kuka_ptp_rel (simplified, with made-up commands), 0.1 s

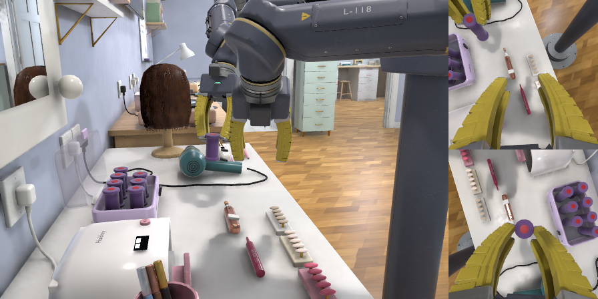R joints 91 26 -112 99 -118 51 -168, 635 -15 171, 26 37 -89, 83 -57 0, 32. L joints 73 41 -80 82 137 -94 -50, 610 189 187, -22 -48 -85, -91 42 0, 57. Camera 893 813 369, -31 -92 -25, -95 32 -1

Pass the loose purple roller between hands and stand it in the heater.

R: PTP_REL {A1 -0.58, A2 0.72, A3 0.07, A4 -2.09, A5 -0.15, A6 -0.16, A7 1.18}
R: GRIP(26.4)
L: PTP_REL {A1 0.43, A2 1.34, A3 0.17, A4 0.59, A5 0.96, A6 -0.98, A7 -0.04}
L: GRIP(56.0)
